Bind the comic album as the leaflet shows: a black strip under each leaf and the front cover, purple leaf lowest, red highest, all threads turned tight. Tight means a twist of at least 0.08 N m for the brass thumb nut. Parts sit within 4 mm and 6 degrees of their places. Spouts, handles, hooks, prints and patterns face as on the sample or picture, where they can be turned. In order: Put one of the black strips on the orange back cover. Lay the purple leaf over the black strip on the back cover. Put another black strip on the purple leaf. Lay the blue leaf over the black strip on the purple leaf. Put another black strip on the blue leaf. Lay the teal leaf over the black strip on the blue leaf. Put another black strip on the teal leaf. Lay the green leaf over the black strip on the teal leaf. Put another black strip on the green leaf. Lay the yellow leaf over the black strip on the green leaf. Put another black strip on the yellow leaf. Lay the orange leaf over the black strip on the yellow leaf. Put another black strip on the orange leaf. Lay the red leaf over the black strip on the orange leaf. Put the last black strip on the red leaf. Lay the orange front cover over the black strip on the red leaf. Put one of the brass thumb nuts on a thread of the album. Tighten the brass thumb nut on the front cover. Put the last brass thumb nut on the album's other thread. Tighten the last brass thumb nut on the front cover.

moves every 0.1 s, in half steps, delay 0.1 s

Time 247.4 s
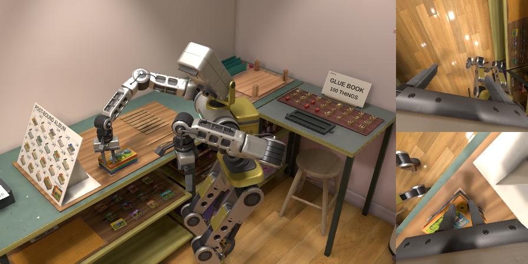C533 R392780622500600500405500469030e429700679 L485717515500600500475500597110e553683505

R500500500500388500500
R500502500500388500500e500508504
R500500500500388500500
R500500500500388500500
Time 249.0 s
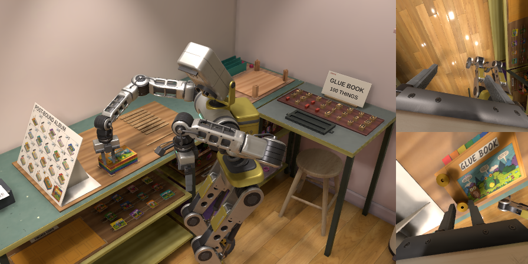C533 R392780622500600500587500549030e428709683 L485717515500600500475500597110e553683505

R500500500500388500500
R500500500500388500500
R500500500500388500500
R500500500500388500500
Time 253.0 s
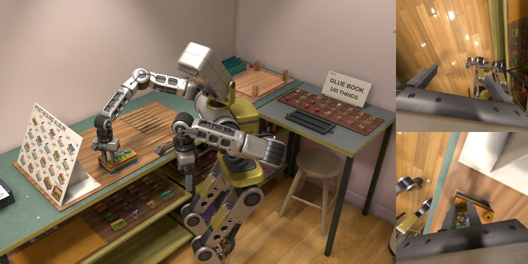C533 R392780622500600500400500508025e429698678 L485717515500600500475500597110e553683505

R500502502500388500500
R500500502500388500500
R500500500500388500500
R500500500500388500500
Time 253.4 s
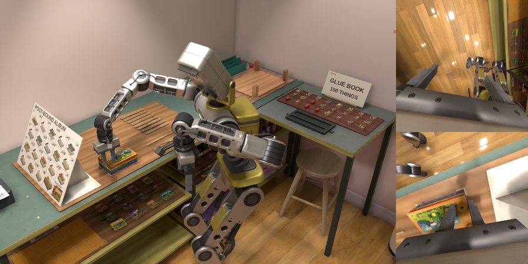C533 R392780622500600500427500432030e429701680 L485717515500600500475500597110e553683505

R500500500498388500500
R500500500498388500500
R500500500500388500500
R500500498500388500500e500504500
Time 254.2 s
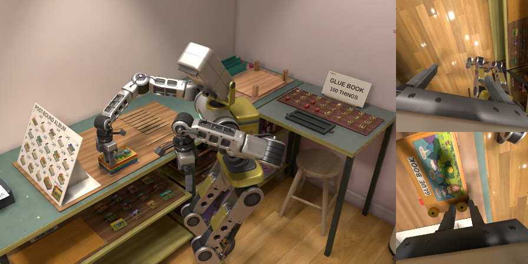C533 R392780622500600500575500434030e428706682 L485717515500600500475500597110e553683505

R500500500498388500500
R500500502500388500500
R500500502500388500500e498502498
R500500500500388500500
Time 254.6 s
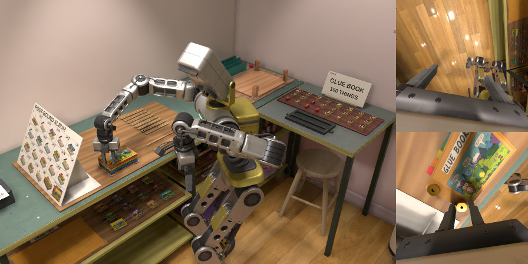C533 R392780622500600500599500511030e428709683 L485717515500600500475500597110e553683505

R500500498498388500500
R500500500500388500500
R500500500500388500500
R500500500500388500500
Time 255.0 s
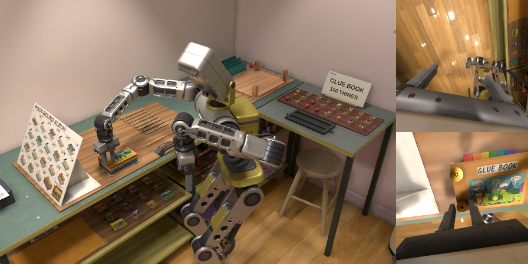C533 R392780622500600500559500581030e428710683 L485717515500600500475500597110e553683505

R500500500500388500500
R500500500500388500500e500502500
R500500500500394500500
R500500500500432500500
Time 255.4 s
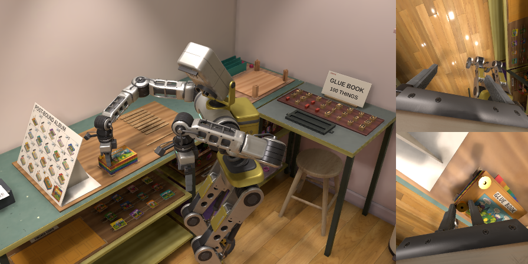C533 R392780622500600500479500598030e428711684 L485717515500600500475500597110e553683505

R500500500500480500488
R500500500500540500500
R500500500500586500500
R500500500500608500500
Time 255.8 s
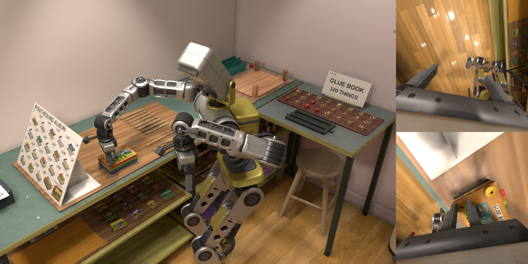C533 R392780622500600500463500593023e428712684 L485717515500600500475500597110e553683505

R500500500500612500500e500486496
R500500500500612500495
R500500500500612500500
R500500500500612500500
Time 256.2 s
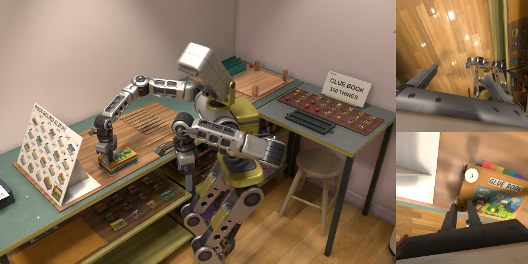C533 R392780622500600500542500591023e428710683 L485717515500600500475500597110e553683505

R500500500500614500500
R500500500500614500500
R500500500500612500500
R500500500500612498500
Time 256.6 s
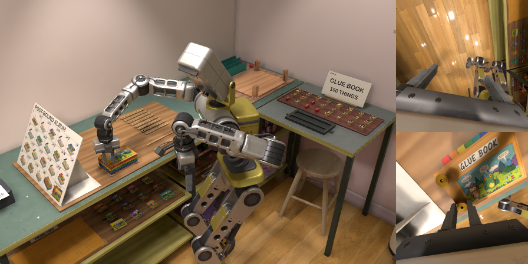C533 R392780622500600500595500530023e428709683 L485717515500600500475500597110e553683505

R500500500500612498500e501488494
R500500500500612500500
R500500500500612500500
R500500500500612500500
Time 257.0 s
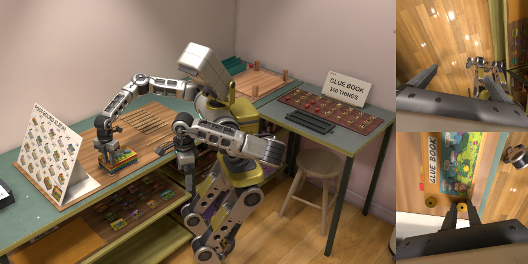C533 R392780622500600500586500449023e428707682 L485717515500600500475500597110e553683505

R500500500500612500500
R500500500500612500500e501484492
R500500500500612498500
R500500500500612498500
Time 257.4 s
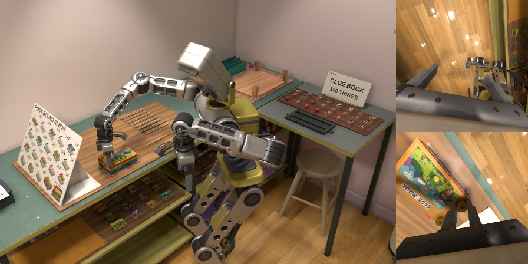C533 R392780622500600499521500402023e428705682 L485717515500600500475500597110e553683505

R500500500502612500500
R500500500502612500500
R500500500500612500492
R500500500500614500500
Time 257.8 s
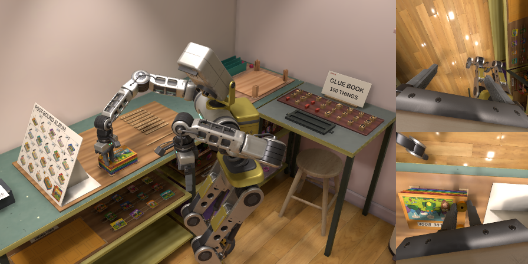C533 R392780622500600500442500419023e428702680 L485717515500600500475500597110e553683505

R500500500500614498500
R500500500500612498500e501486488
R500500500500604500500
R500500500500566500500
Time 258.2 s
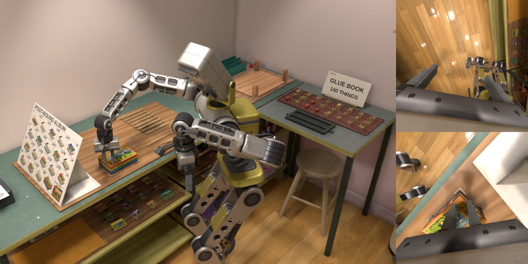C533 R392780622500600500401500489023e429700679 L485717515500600500475500597110e553683505

hold
hold
R500500500500500500500
hold
R500500500500492500510
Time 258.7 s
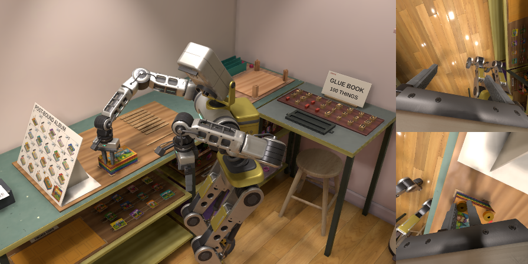C533 R392780622500600499402500519023e429698678 L485717515500600500475500597110e553683505

R500500500500454500507
R500500500500412500500
R500500500500392500500
R500500500500388500500
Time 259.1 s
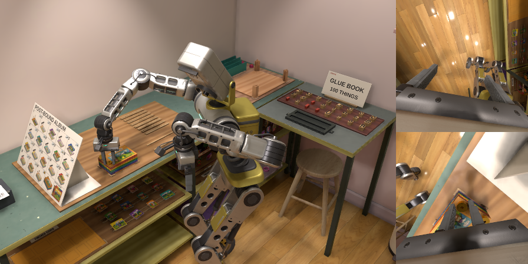C533 R392780622500600500401500485030e429700679 L485717515500600500475500597110e553683505

R500500500500388500500
R500502500500388500500
R500500500500388500500e500506504
R500500500500388500500
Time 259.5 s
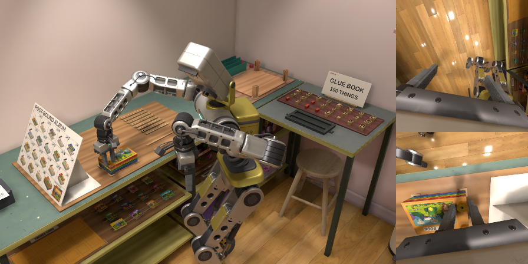C533 R392780622500600500444500417030e428703681 L485717515500600500475500597110e553683505

R500500500500388500500
R500502500498388500500
R500500500498388500500
R500500500500388502500
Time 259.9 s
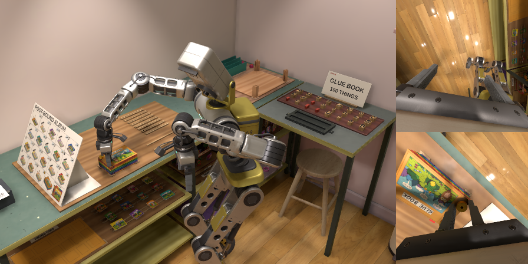C533 R392780622500600500524500403030e428705682 L485717515500600500475500597110e553683504

R500498500500388502500
R500500500500388500500e500506502
R500502500500388500500
R500500500500388500500
